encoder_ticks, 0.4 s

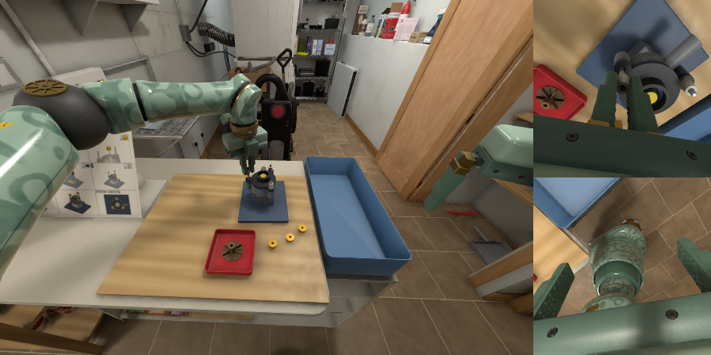R joints 138 62 -100 122 -106 124 -143, 382 -267 285, 0 0 -100, -32 -95 0, 110. L joints 114 23 -105 74 -107 101 57, 588 139 160, 1 1 -100, 64 -77 0, 12. Torso joints 270. Camera 178 14 493, 75 12 -65, 16 -99 0
3616,2750,911,3441,844,3463,420,110,3347,2307,848,2896,832,3198,2702,12,270

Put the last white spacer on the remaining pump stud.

3616,2750,911,3441,844,3463,420,110,3333,2308,848,2898,826,3184,2712,9,270
